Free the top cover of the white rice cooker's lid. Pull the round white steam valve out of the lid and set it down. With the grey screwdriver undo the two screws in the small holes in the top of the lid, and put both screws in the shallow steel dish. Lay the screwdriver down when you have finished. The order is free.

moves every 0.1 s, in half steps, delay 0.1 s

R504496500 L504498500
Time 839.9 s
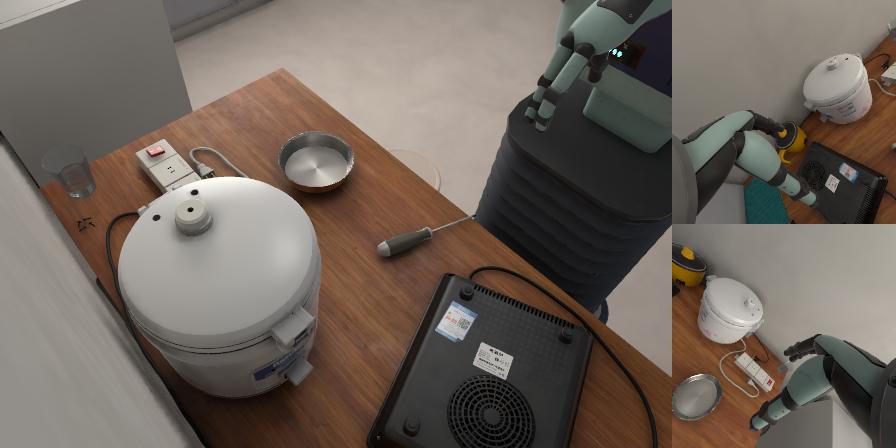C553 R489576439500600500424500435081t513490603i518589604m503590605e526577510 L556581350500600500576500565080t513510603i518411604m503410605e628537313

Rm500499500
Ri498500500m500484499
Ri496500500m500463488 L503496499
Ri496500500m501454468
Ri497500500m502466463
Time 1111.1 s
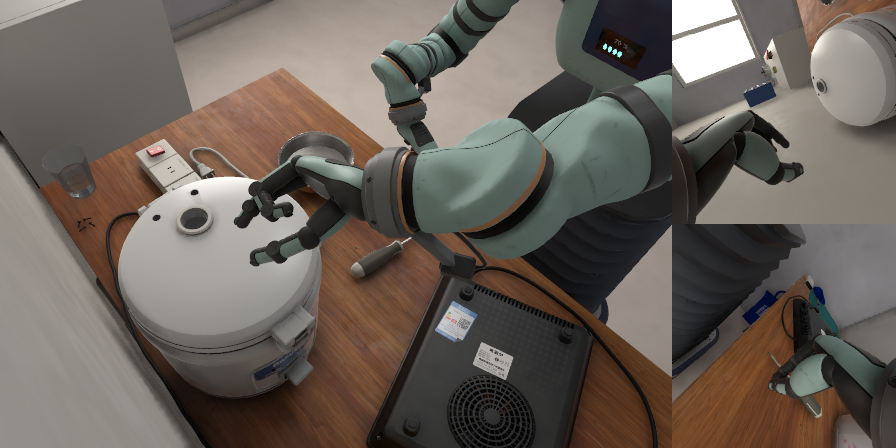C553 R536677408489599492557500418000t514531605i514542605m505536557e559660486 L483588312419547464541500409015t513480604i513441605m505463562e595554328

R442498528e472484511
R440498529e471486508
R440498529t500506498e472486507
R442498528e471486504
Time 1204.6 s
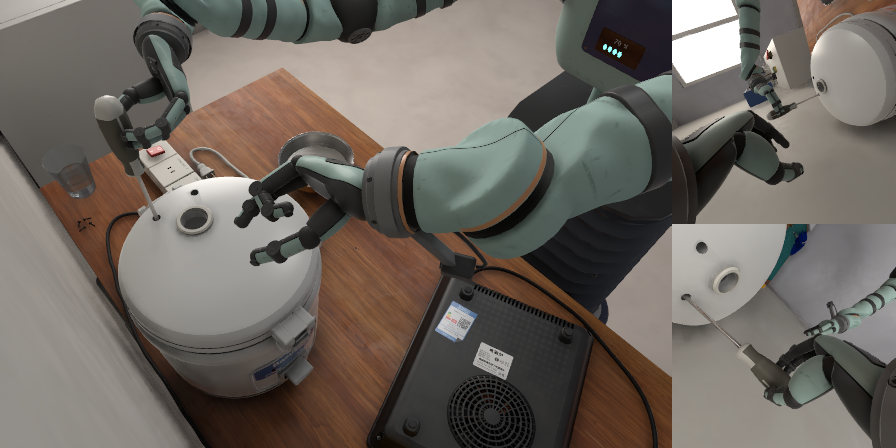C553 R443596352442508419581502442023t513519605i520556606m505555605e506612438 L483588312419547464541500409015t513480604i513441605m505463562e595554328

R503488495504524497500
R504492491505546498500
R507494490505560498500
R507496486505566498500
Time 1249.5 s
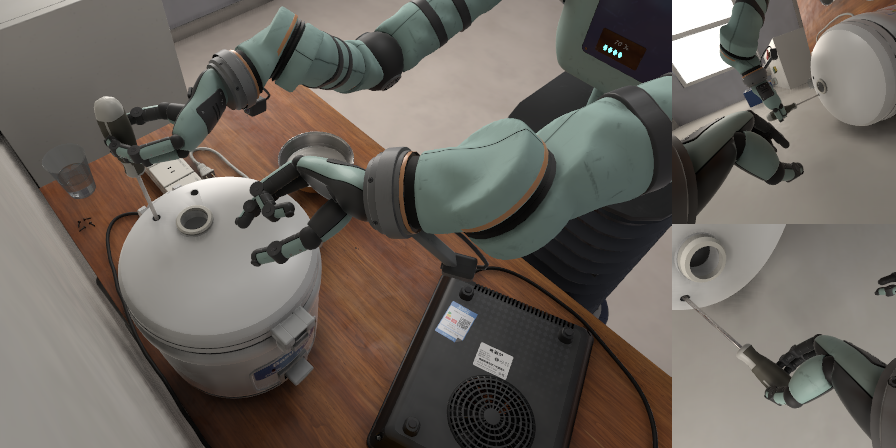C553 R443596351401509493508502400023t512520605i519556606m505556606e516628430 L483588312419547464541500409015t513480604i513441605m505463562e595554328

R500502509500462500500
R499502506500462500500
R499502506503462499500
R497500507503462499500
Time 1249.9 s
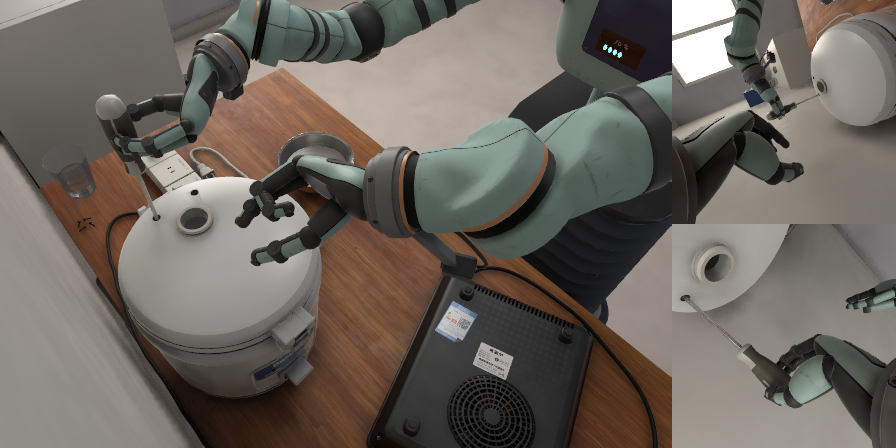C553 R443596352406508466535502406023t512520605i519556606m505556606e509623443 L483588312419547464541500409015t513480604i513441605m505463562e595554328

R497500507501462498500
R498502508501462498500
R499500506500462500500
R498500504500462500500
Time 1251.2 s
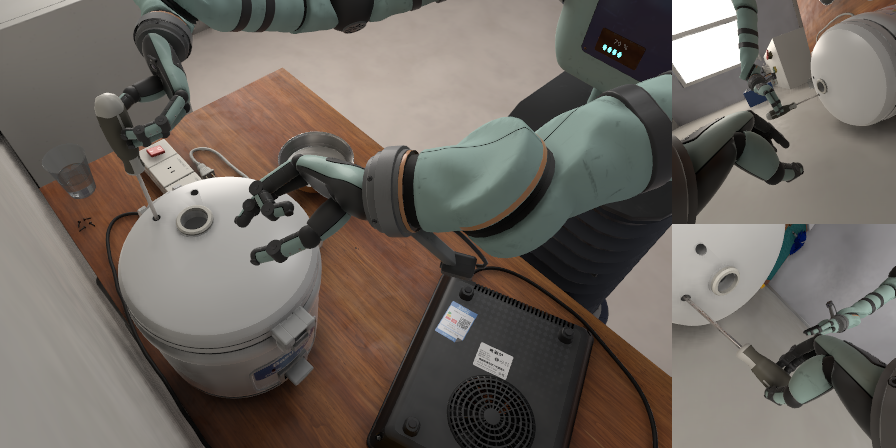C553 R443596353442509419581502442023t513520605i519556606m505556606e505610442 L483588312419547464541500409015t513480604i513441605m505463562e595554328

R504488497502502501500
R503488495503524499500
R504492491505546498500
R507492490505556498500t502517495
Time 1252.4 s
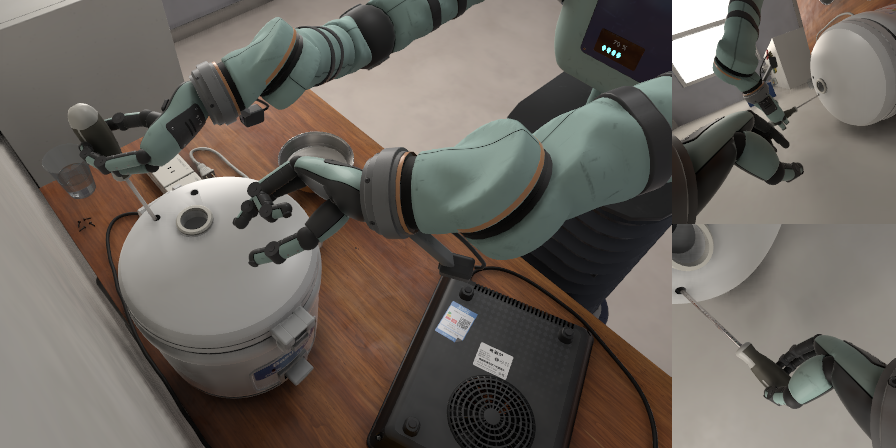C553 R438596348404514525476510403023t513520605i520555606m505555606e512614424 L483588312419547464541500409015t513480604i513441605m505463562e595554328

R504494487507554503500
R506494496504526502500
R504498502
R502502505
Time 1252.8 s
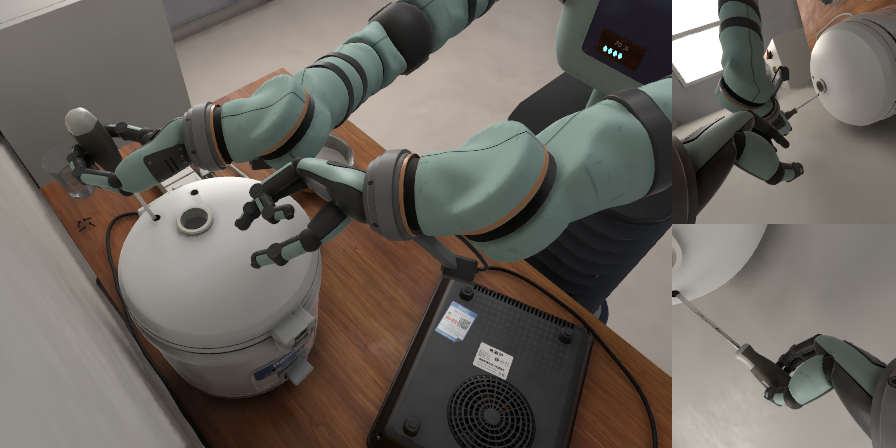C553 R438595346417511555446513417023t513520604i520555605m505555606e522601404 L483588312419547464541500409015t513480604i513441605m505463562e596554328

R503504504
R504502502
hold
hold
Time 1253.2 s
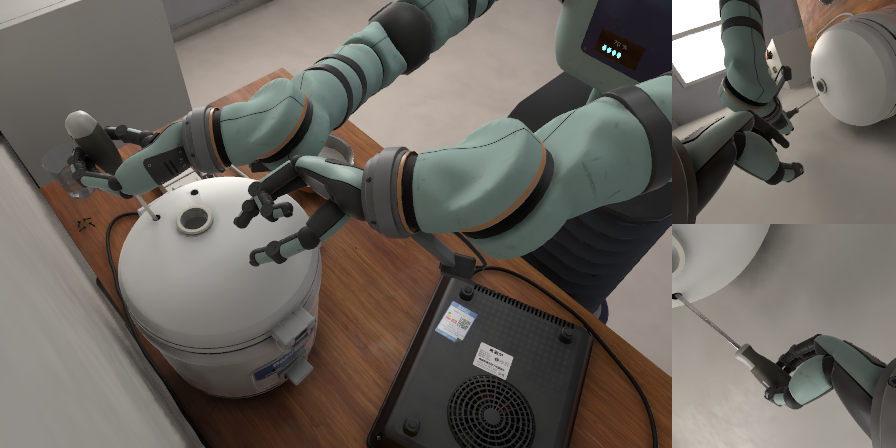C553 R438596346417511555446513417023t512520604i520555605m505556606e522601403 L483588312419547464541500409015t513480604i513441605m505463562e596554328

hold
R505498504
R505500504
R505500504
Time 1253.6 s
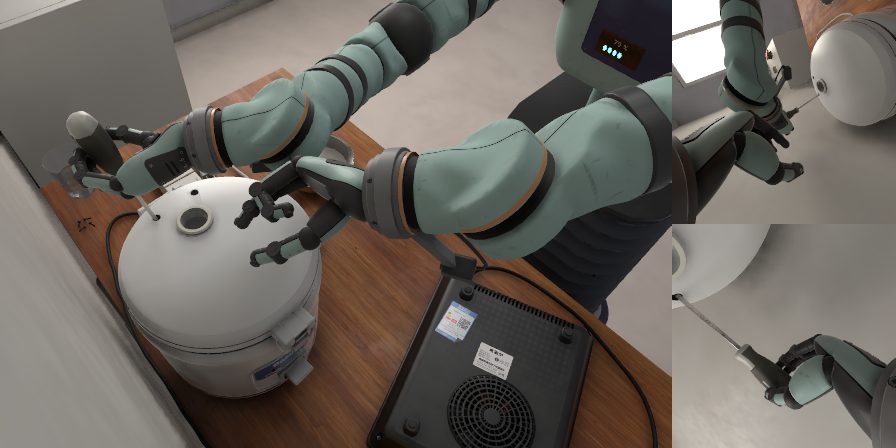C553 R438596346417511555446513417023t512520604i520555605m505556606e522601403 L483588312419547464541500409015t513480604i513441605m505463562e596554328

R505500507498500504500t504518495m500493497
R508500511496494505500
R512500512495480502500
R510500516493468501500
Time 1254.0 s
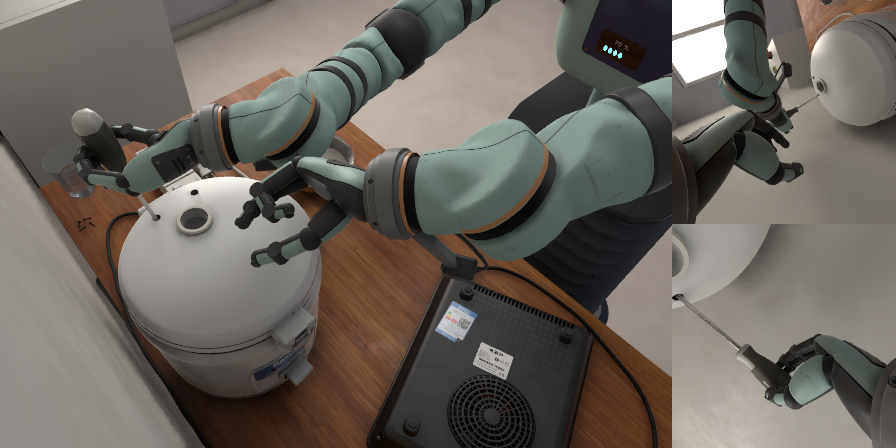C553 R439596347415510551449511414023t512520604i520555605m505556605e521605406 L483588312419547464541500409015t513480604i513441605m505463562e595554328

R509502518495464502500
R509502518495464502500
R508502515495464502500
R507504512497464501500
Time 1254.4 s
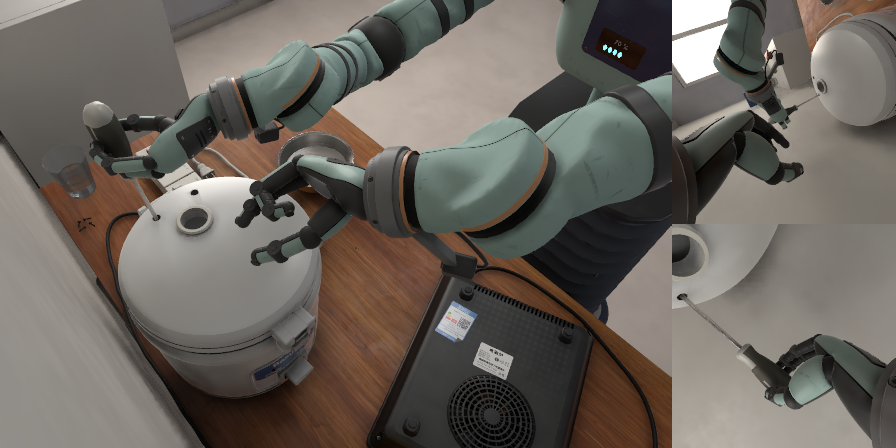C553 R441596349404511526474506404023t512520604i520556606m505556605e515616419 L483588312419547464541500409015t513480604i513441605m505463562e595554328

R507504512497462501500
R508504515496462503500
R507502517496464503500
R504504515499462502500
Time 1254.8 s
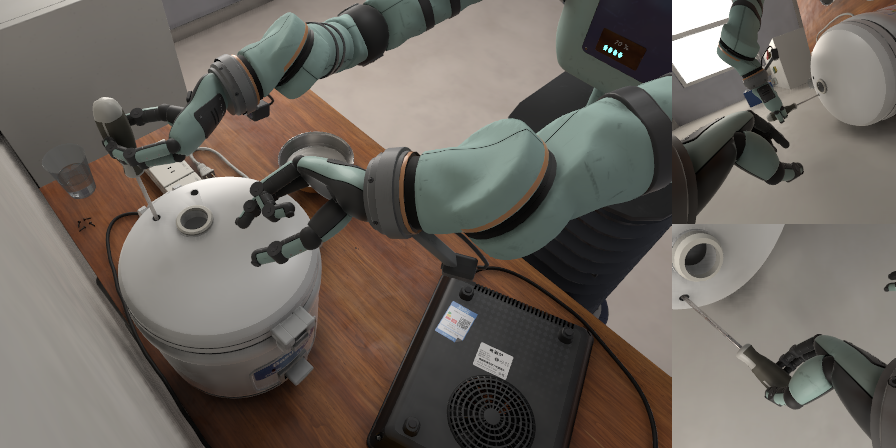C553 R443596351400509499501503400023t512520604i519556606m505556605e510620434 L483588312419547464541500409015t513480604i513441605m505463562e595554328

R502504510500462500500
R499502506501462498500t505517496m499493497
R499502506501462498500
R499502506500462500500
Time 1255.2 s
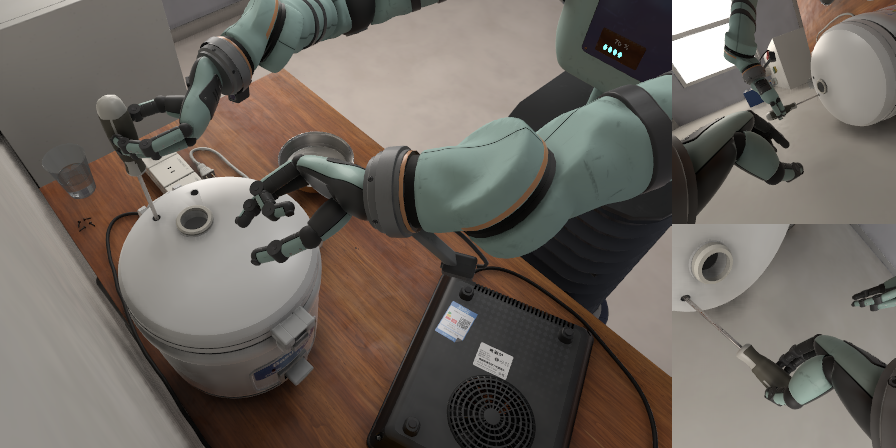C553 R443596352405509471529502404023t513520604i519556606m505555605e506615447 L483588312419547464541500409015t513480604i513441605m505463562e595554328

R499502506500462500500
R496502509501462498500
R494502513502464496500
R494500513501464498500
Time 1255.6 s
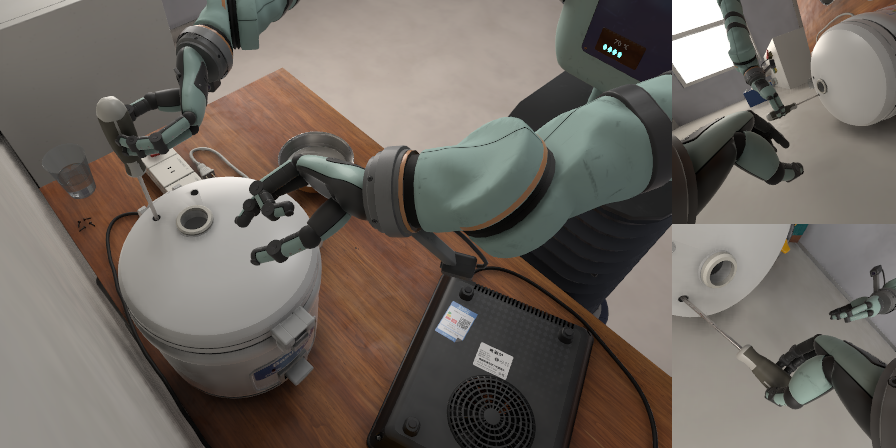C553 R443596352416509447553503415023t512520604i519556606m504555605e502599458 L483588312419547464541500409015t513480604i513441605m505463562e595554328

R500502504500460500500
R498502504500462500500
R498502504500462500500
R501500503500470500500
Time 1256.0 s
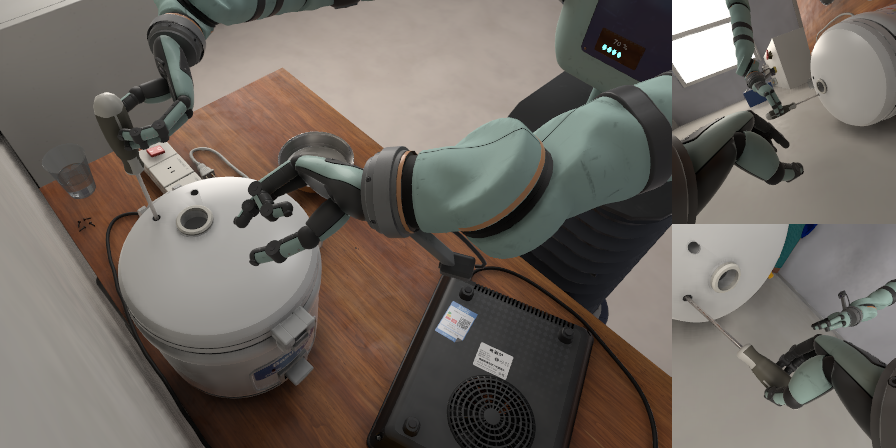C553 R443596353434509425575502434023t513520605i519556606m504555605e503606452 L483588312419547464541500409015t513480604i513441605m505463562e595554328

R504500500500484500500
hold
R502500501
hold
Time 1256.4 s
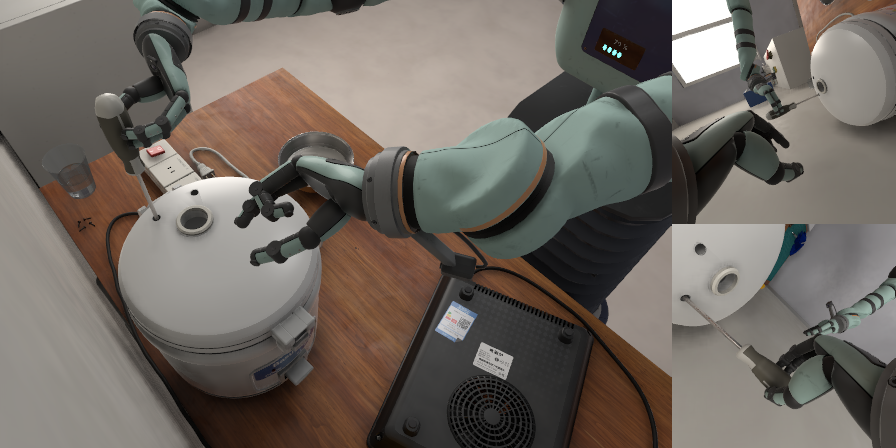C553 R443596353442509419582502442023t513520605i520556606m504555605e503605447 L483588312419547464541500409015t513480604i513441605m505463562e595554328

hold
R504494500
R503488499500504500500
R503490495503524499500t503518495
R504492491504542497500
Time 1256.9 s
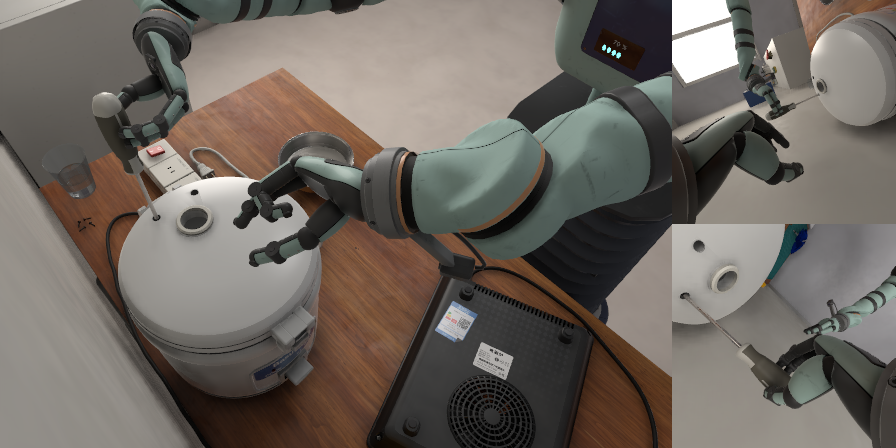C553 R442595352439510421579502439023t514520605i520556606m505555605e503605447 L482588312419547464541500409015t513480604i513441605m505463562e595554328

R508492493503542499500
R509492495503534499500
R505494494503530499500e493442514
R503496493503528499500e497438507
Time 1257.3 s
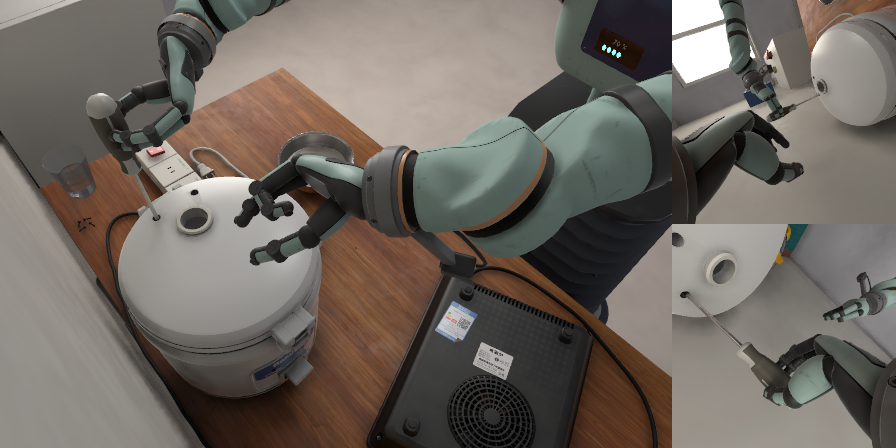C553 R442595351419513443558503418023t514520605i520556606m505555605e502600455 L483588312419547464541500409015t513480604i513441605m505463562e596554328

R505498494503526499500
R508496493503524499500t501518495m500494498
R507498486504538500500
R500498482506568501500
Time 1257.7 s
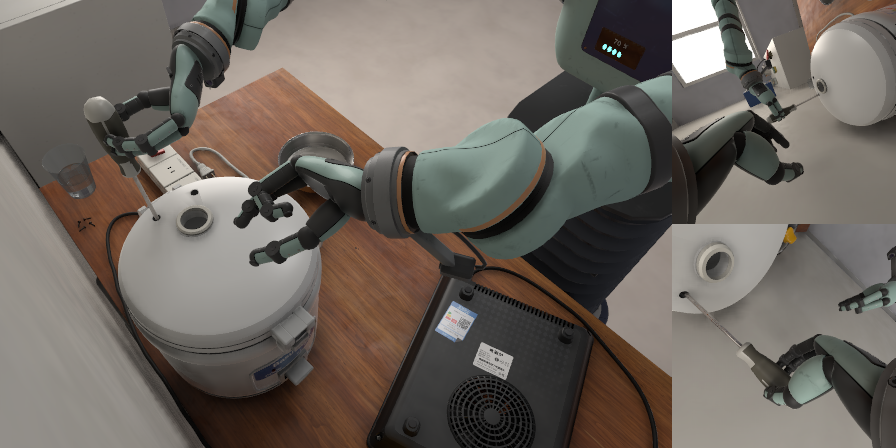C553 R442595350409514461540506409023t514520605i520556606m505555605e501594455 L483588312419547464541500409015t513480604i513441605m505463562e595554328

R491496482506590501500
R490496480505596503500
R495496478506590505500
R501496480507578503500
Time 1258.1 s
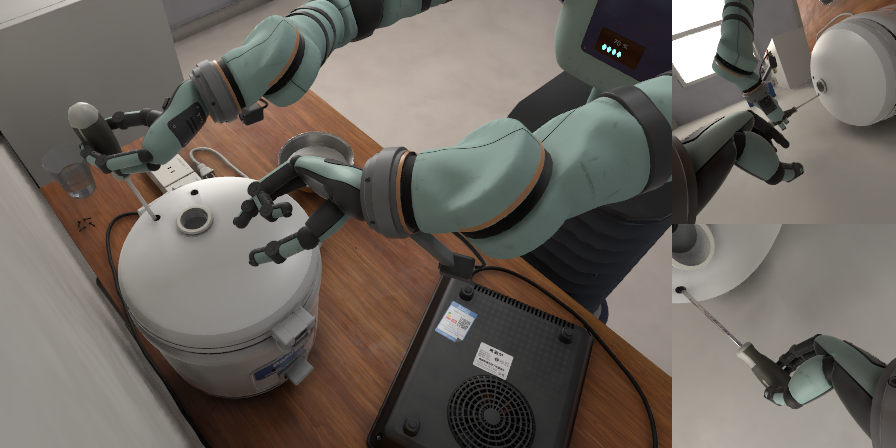C553 R438595348404514524478510403023t513520604i520555605m505556605e507606430 L483588312419547464541500409015t513480604i513441605m505463562e595554328

R503496488508558502500
R506498496505530503500
R506500501502508501500
R503506504
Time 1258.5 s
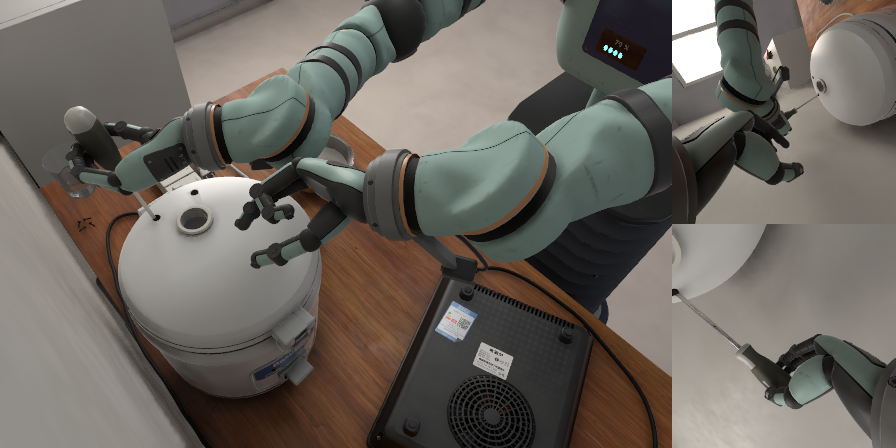C553 R438595346417510555446513417023t512520604i520555605m505556605e519597406 L483588312419547464541500409015t513480604i513441605m505463562e596554328

R502508505501500498500
R503504504
hold
hold
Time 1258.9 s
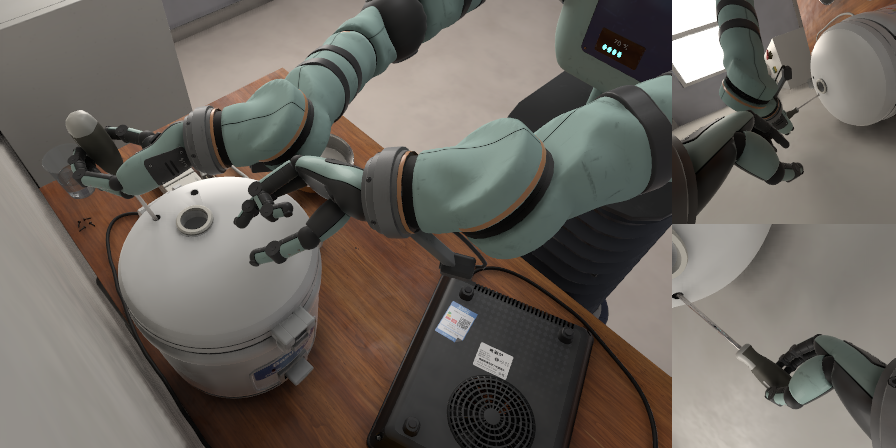C553 R438596346418511556446514417023t512520604i520555605m505556605e520597405 L483588312419547464541500409015t513480604i513441605m505463562e596554328

hold
hold
R503498504e511508487
Re520518481
Re522516477
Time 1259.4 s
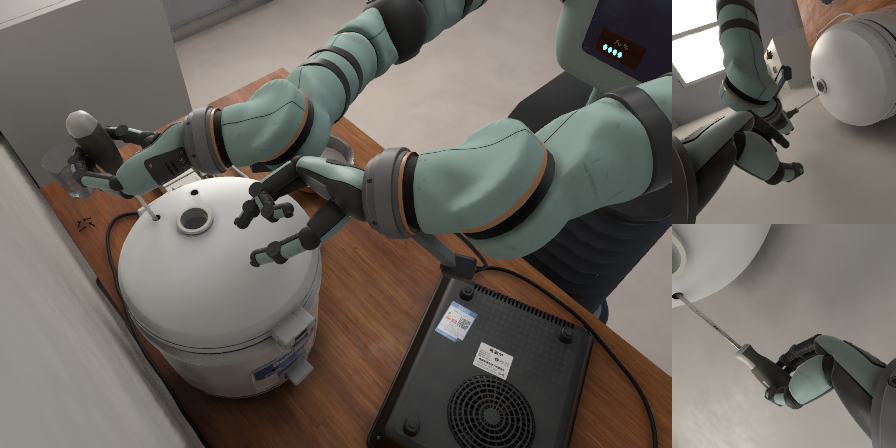C553 R438596346418511555446514417023t512520604i520555605m505556605e520598405 L483588312419547464541500409015t513480604i513441605m505463562e595554328

Re521512479
Re521510479
R505496503e524508478
Rt504517496e521504479
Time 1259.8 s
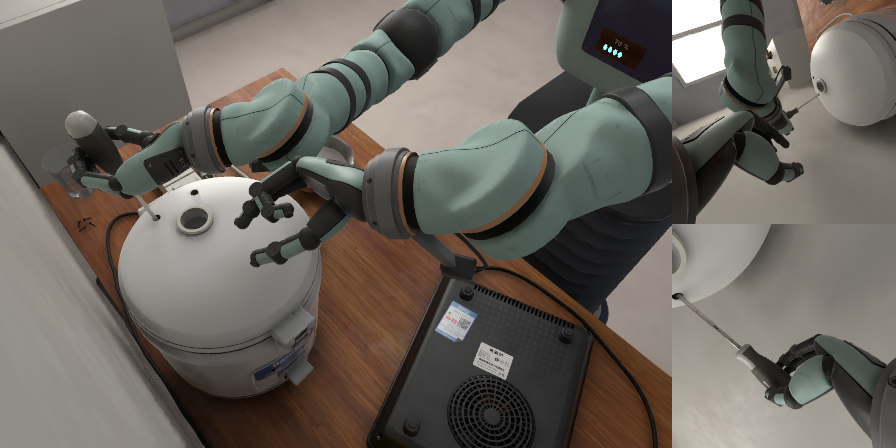C553 R438596346418511555446514417023t512520604i520555605m505556605e525603401 L483588312419547464541500409015t513480604i513441605m505463562e595554328

R505498503
hold
hold
R503498504
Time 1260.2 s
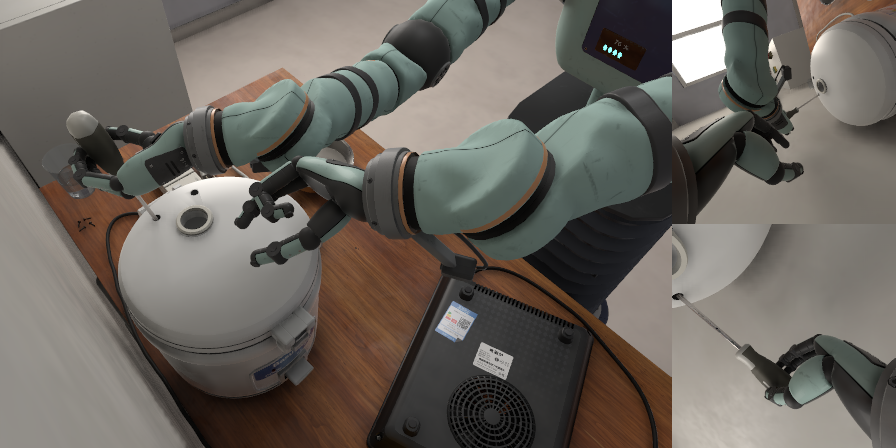C553 R438596346417511555446514417023t512520605i520555605m505556605e527604399 L483588312419547464541500409015t513480604i513441605m505463562e596554328

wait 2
R505498507496500503500
R511498510494494504500
R512500512494480504500
R511500514495468502500t505518495
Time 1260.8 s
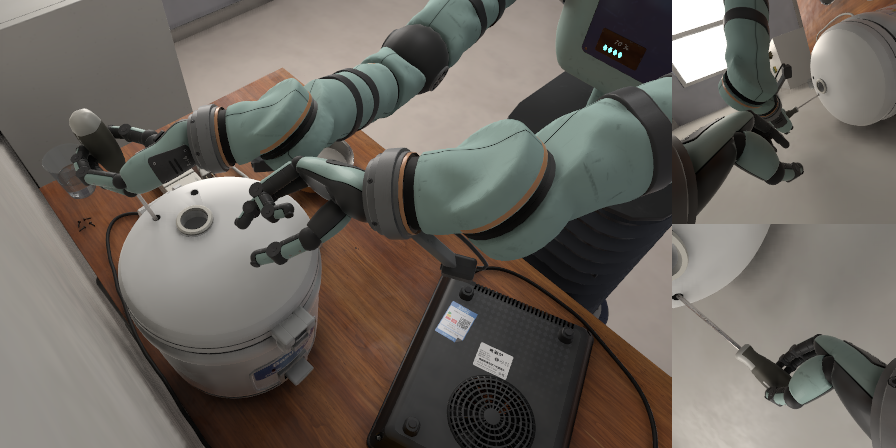C553 R439596347416511554447511416023t512520605i520555605m505556605e527608400 L483588312419547464541500409015t513480604i513441605m505463562e595554328

R510500516495464502500
R510502516495464502500
R508502515495464502500
R508502515496464503500
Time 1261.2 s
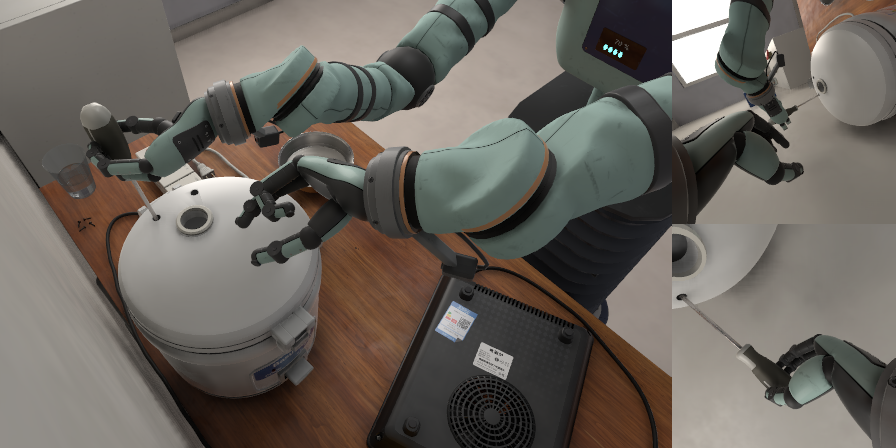C553 R441596349405511530470507405023t512520604i520556606m505556605e525622409 L483588312419547464541500409015t513480604i513441605m505463562e595554328

R508502515496464503500
R506504514496464503500
R506504514497462501500
R505502513497462501500
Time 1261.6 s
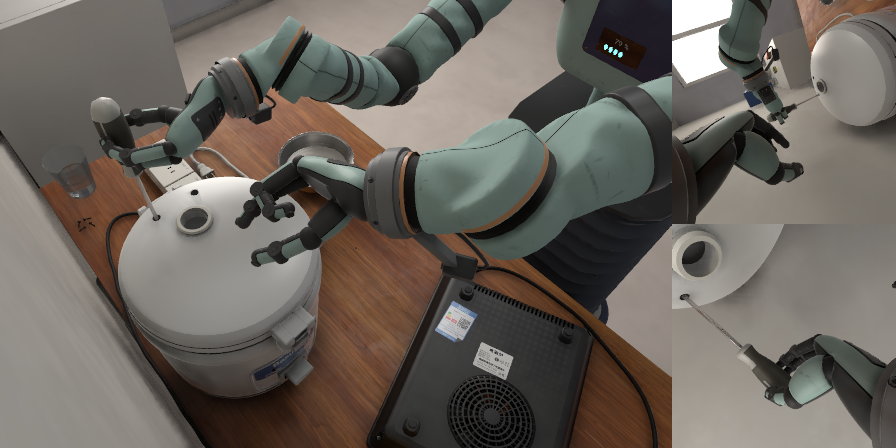C553 R443596351401509504497503400023t512520604i520556606m505556605e522629421 L483588312419547464541500409015t513480604i513441605m505463562e595554328

R502502510499462502500
R501502507500462500500
R499502506501462498500
R499502506501460498500
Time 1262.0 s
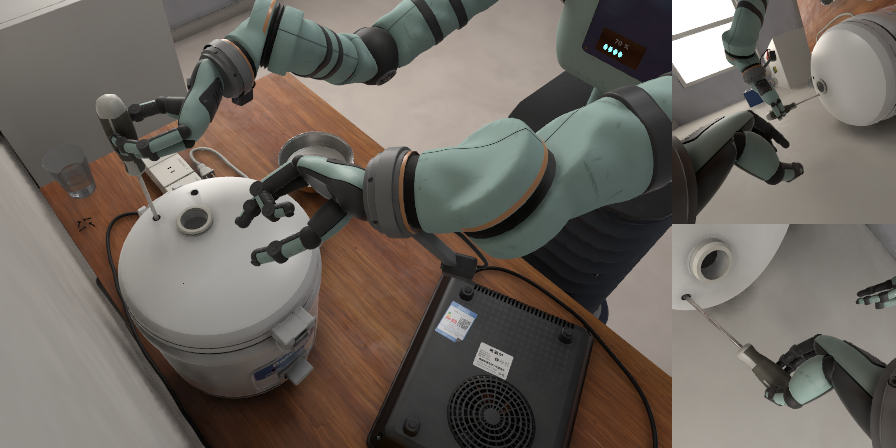C553 R443596352403508476524502403023t513520604i519556606m504556605e515629434 L483588312419547464541500409015t513480604i513441605m505463562e595554328

R499502506501460498500
R498502508501462498500
R498502508502462501500
R497502505502462501500
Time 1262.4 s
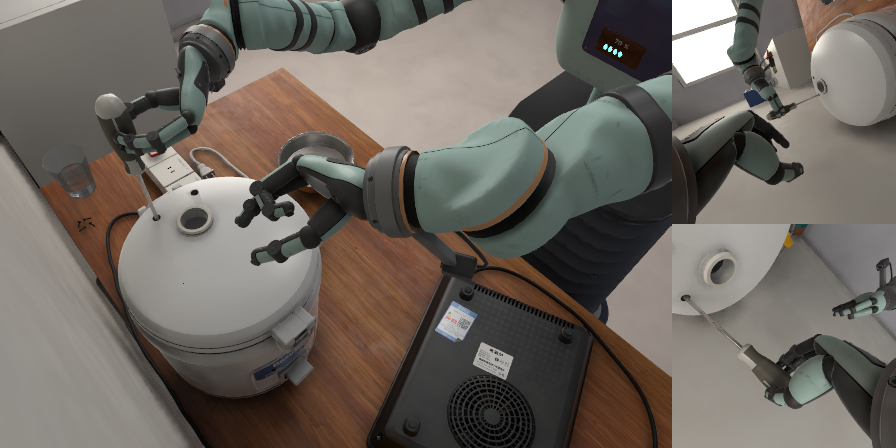C553 R443596352414509450550502414023t512520604i519556606m504556605e508621445 L483588312419547464541500409015t513480604i513441605m505463562e595554328

R498502504500462500500
R498500504500462500500
R498500504501462498500
R499500502501468498500
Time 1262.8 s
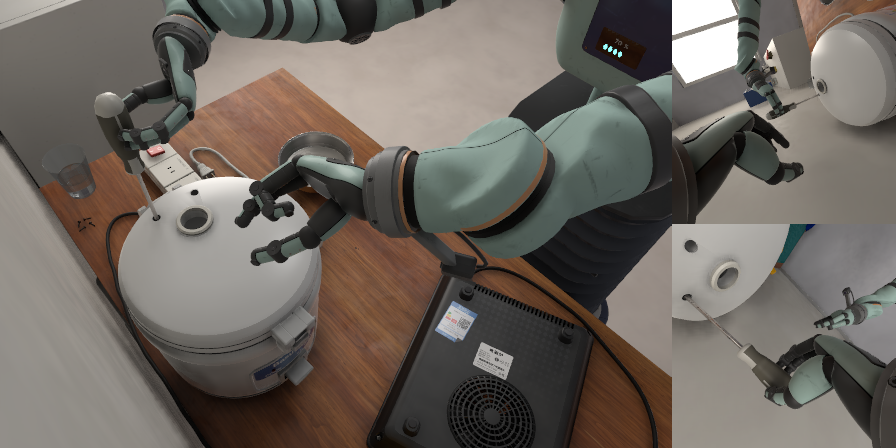C553 R443596353431508428572502431023t513520604i519556606m504556605e507616444 L483588312419547464541500409015t513480604i513441605m505463562e595554328

R502500501500482500500
hold
hold
R504494500
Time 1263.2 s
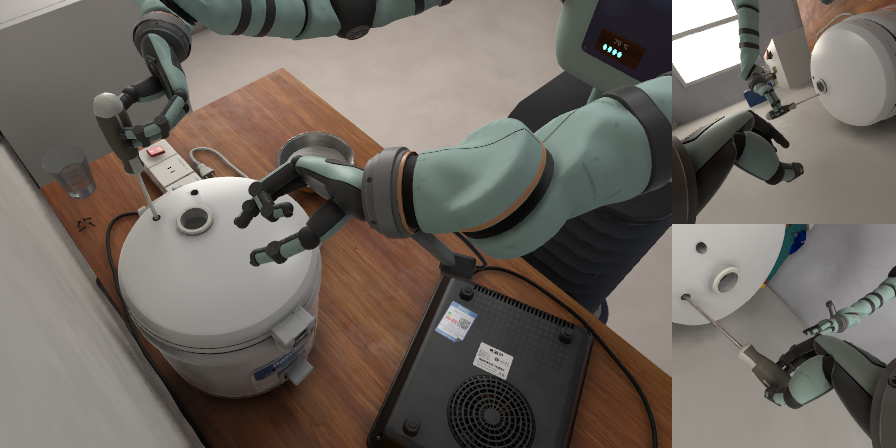C553 R442596353442508419582502442023t513520604i520556606m505556605e506612440 L483588312419547464541500409015t513480604i513441605m505463562e595554328

R504488500502504501500
R503490495504524500500
R504494491506546496500
R506494487506558496500
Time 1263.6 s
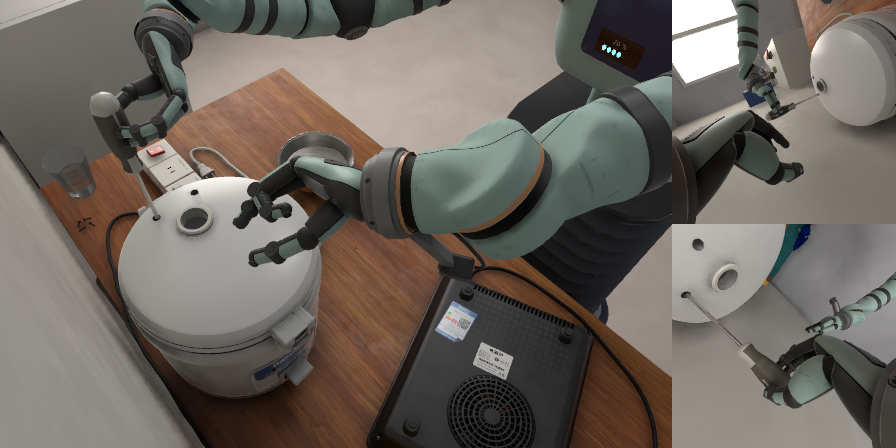C553 R442595352436510424576503436023t514520605i520556606m505555605e506613442 L482588312419547464541500409015t513480604i513441605m505463562e595554328

R507496486505562498500
R507498481504564500500t501517496i499489497
R504496478504572500500
R497496479504580502500
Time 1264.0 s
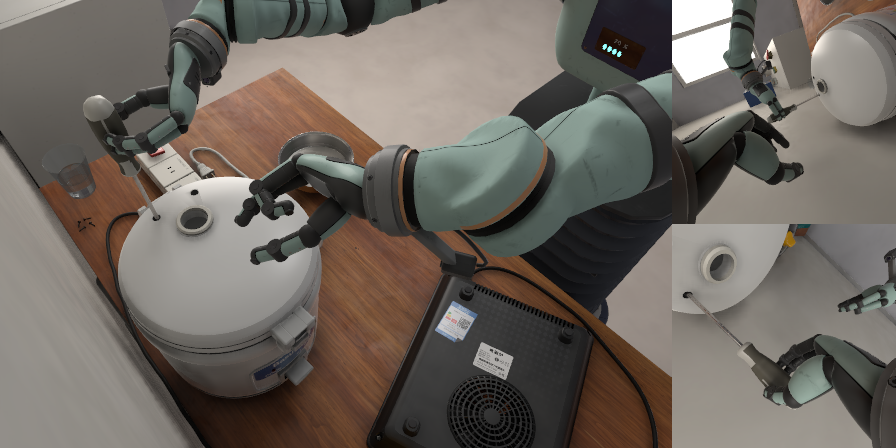C553 R441595350409514461540505408023t514520605i520556606m505555605e506615444 L483588312419547464541500409015t513480604i513441605m505463562e596554328

R493496479505588503500
R495496478507594503500
R499496479507584503500
R502494481507568503500
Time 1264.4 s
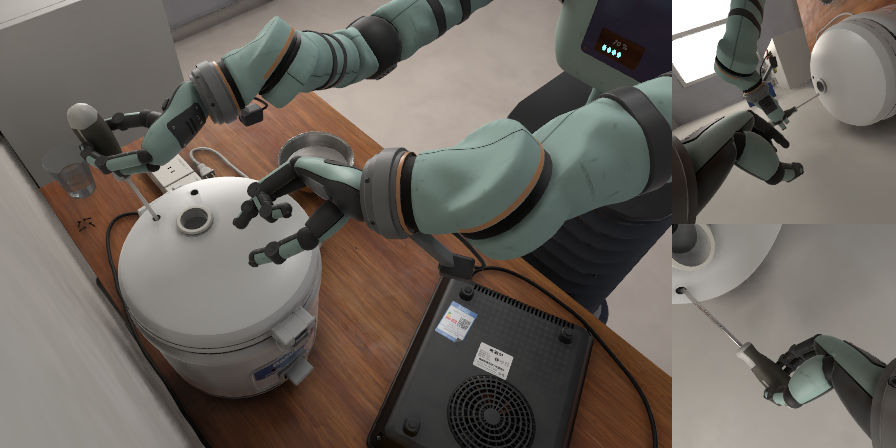C553 R438596348404514524477510403023t513519605i520555606m505555605e516616418 L483588312419547464541500409015t513480604i513441605m505463562e595554328

R504494491505542503500
R507494499504518502500
R504500502
R503506504501500498500
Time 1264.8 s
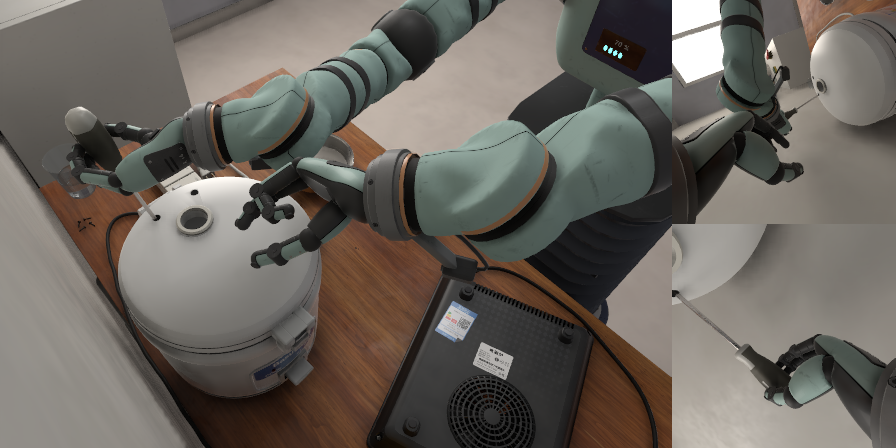C553 R438595346417511555446513417023t512519605i520555606m505555605e523602402 L483588312419547464541500409015t513480604i513441605m505463562e596554328

hold
hold
hold
R506500505499500502500t504518495
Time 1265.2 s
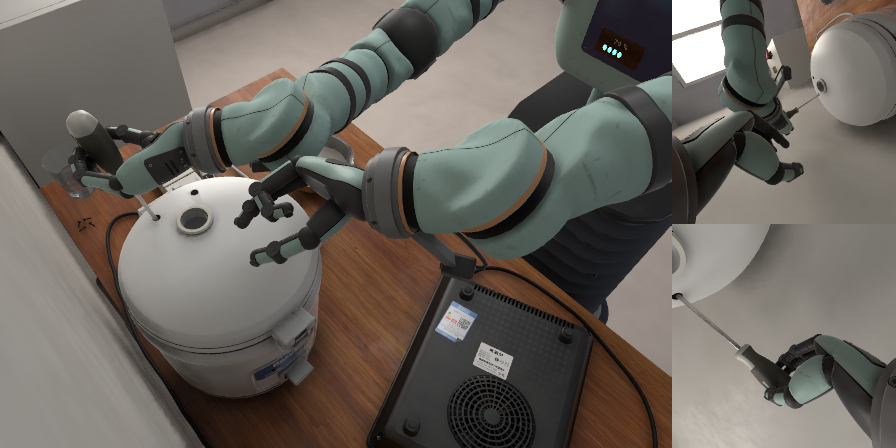C553 R438596346418511555446514417023t512519605i520555606m505555605e524602402 L483588312419547464541500409015t513480604i513441605m505463562e596554328

R509500509496500505500
R509502513494488504500
R509502513495472502500
R510502516495466502500
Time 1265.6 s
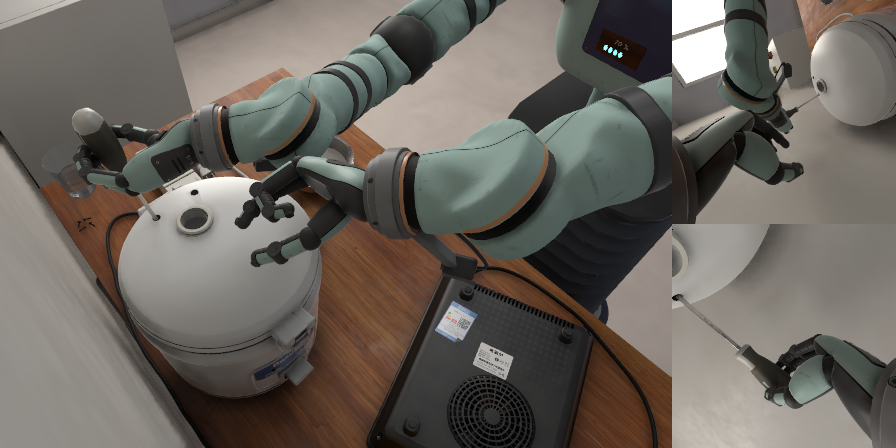C553 R439596347415511552449510415023t512519605i520555606m505555605e522608405 L483588312419547464541500409015t513480604i513441605m505463562e595554328

R510502516495464502500
R508502515496464500500
R508504515497464501500
R508504515496464503500
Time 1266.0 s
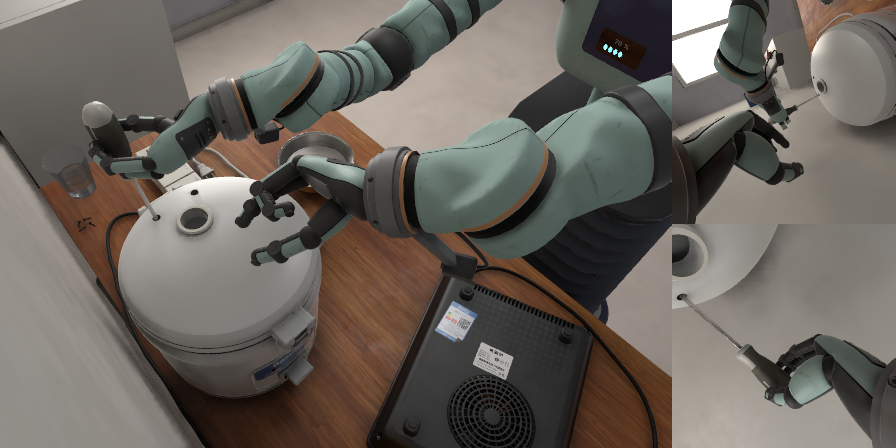C553 R441596349404511527473506404023t512520605i520555606m505555605e518619418 L483588312419547464541500409015t513480604i513441605m505463562e595554328

R506504514496462503500
R506504514496462503500
R506504514497462501500
R503502512498462499500
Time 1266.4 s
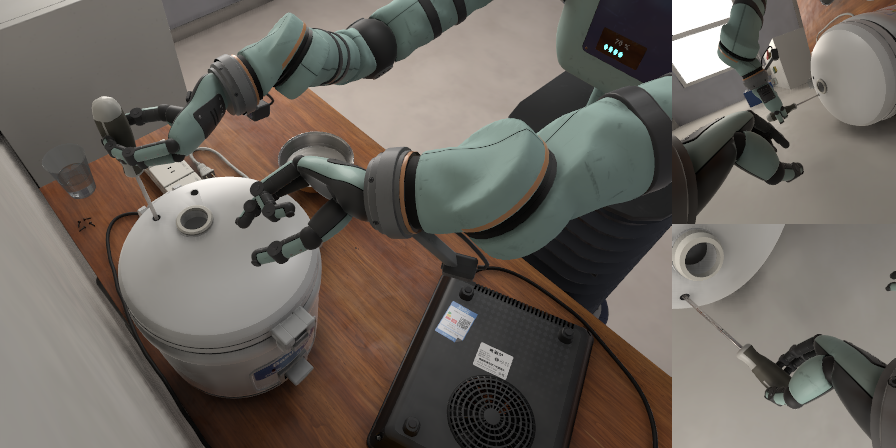C553 R443596351400509500501503400023t512520605i520555606m504555605e513624432 L483588312419547464541500409015t513480604i513441605m505463562e595554328

R500504509500462500500
R499504506500462500500
R499502506501462498500
R499502506503462499500
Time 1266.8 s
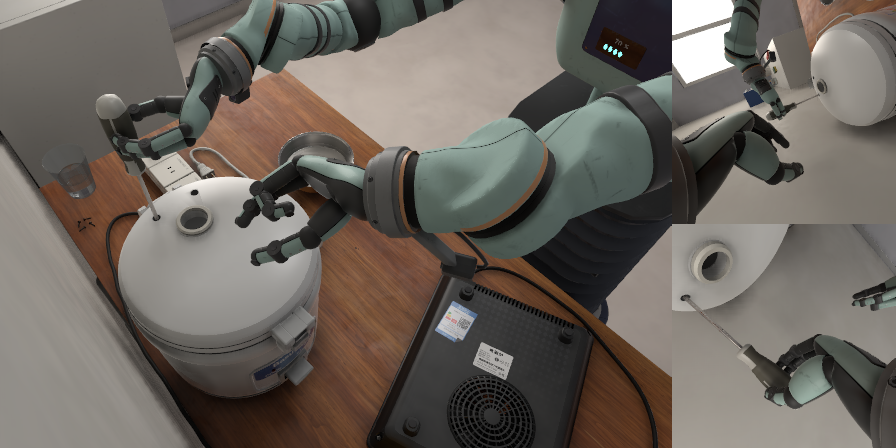C553 R443596352404508472528502404023t512520605i520556606m504555605e507619445 L483588312419547464541500409015t513480604i513441605m505463562e595554328

R498502508503462499500
R496502509501462498500
R496502509501464498500
R498502508500462500500
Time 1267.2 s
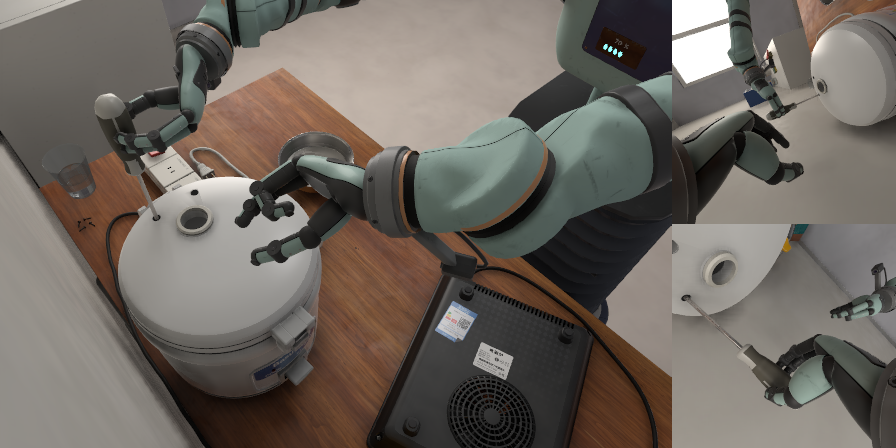C553 R443596352416509447553502416023t512520605i520556606m504555605e503606456 L483588312419547464541500409015t513480604i513441605m505463562e595554328

R500502504500460500500
R499502502500462500500
R499502502500464500500
R501500503500474500500
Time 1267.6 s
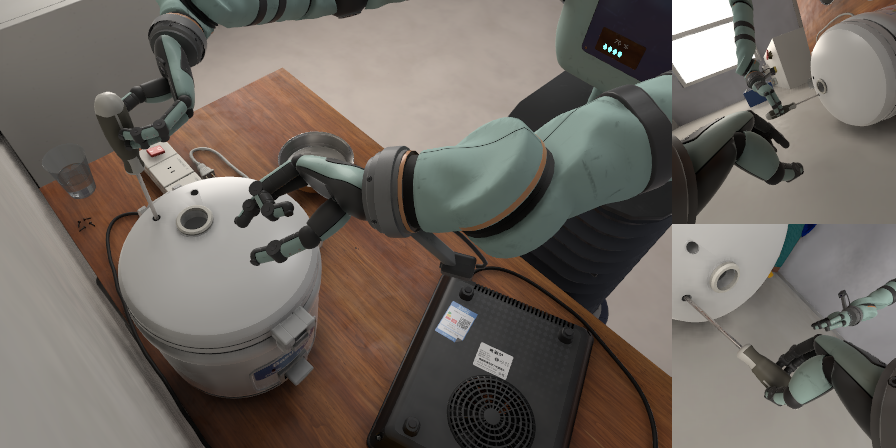C553 R443596353434509426575502434023t513520605i520556606m504555605e504609449 L483588312419547464541500409015t513480604i513441605m505463562e595554328

hold
hold
R503494499
R503488499502504501500
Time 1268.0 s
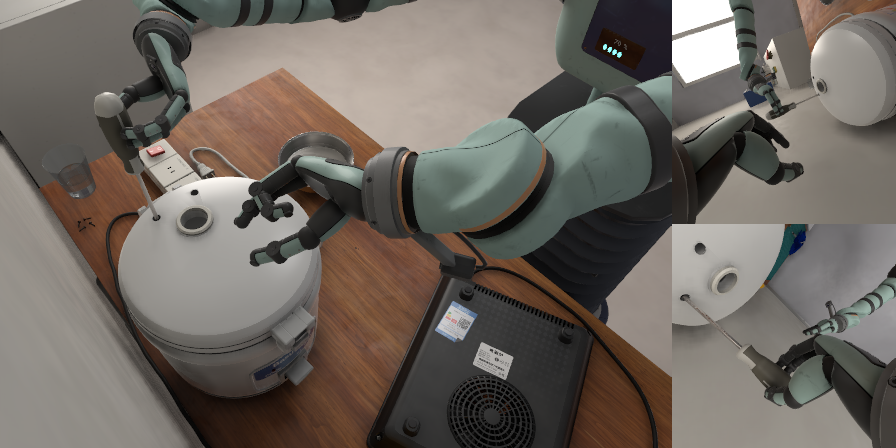C553 R443596353442509419582502442023t513520605i520556606m505555605e504607445 L483588312419547464541500409015t513480604i513441605m505463562e595554328

R503490495503524499500
R504492491505544498500
R508494493505548498500
R508496493504546497500
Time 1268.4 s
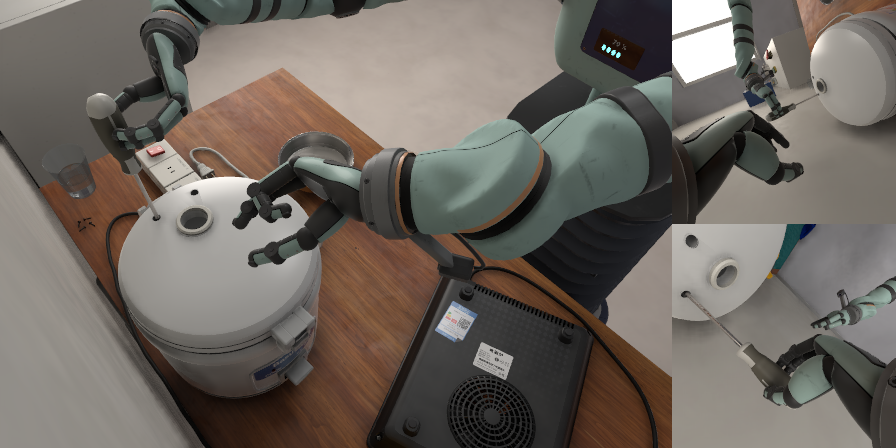C553 R441595352429511431570503429023t514520605i520556606m505555605e503607450 L482588312419547464541500409015t513480604i513441605m505463562e596554328

R507496490503542499500
R506496487504538500500
R505498480504550500500e511548441
R499496479506572501500e525574394
